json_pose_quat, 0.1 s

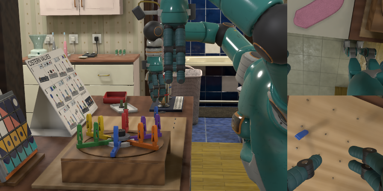R 407 -405 122, -1 2 -100, -32 95 2, 38, tips 0 -28 145, 12 27 147, -12 27 147. L 344 296 324, 0 0 -100, 0 -100 0, 126, tips 0 75 145, 12 -74 147, -12 -74 147. Base. Camera 353 1223 466, 6 -98 -20, -100 -6 -2
{"right": {"position": [0.407, -0.405, 0.122], "rotation": [0.005, 0.163, -0.987, -0.009], "gripper": 0.038, "thumb": [0.000, -0.028, 0.145], "index": [0.012, 0.027, 0.147], "middle": [-0.012, 0.027, 0.147]}, "left": {"position": [0.344, 0.296, 0.324], "rotation": [0.001, 1.000, 0.001, 0.001], "gripper": 0.126, "thumb": [0.000, 0.075, 0.145], "index": [0.012, -0.074, 0.147], "middle": [-0.012, -0.074, 0.147]}, "base": [0.000, 0.000, 0.000]}

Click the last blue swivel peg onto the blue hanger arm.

{"right": {"position": [0.410, -0.459, 0.107], "rotation": [0.006, 0.171, -0.985, -0.004], "thumb": [0.000, -0.027, 0.146]}}
